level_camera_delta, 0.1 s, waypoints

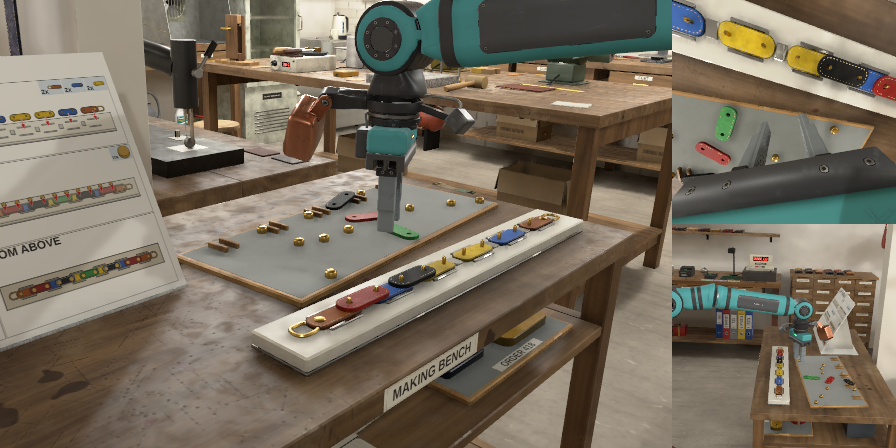R 75 265 824, 0 100 0, -23 0 -97, 40. Camera 333, 1 32 95, 100 -2 0

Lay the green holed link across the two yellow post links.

R510500560500543499500
